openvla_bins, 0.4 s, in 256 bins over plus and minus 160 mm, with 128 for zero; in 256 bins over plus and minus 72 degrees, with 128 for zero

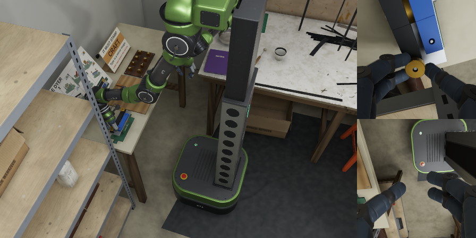R 37 -240 1796, 4 58 81, 95 24 -22, 27, tips 0 -22 146, 12 21 147, -12 22 146. L -361 50 1826, 3 58 82, 73 55 -41, 16, tips 0 18 145, 12 -16 146, -12 -16 146. Base. Camera 2369, -4 -58 -81

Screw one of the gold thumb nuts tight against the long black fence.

128 128 128 128 128 128 54 128 128 128 128 128 128 128 128 128 127 128 128 132 181 202 4 128 128 128 128 128 128 128 128 128 128 128 128
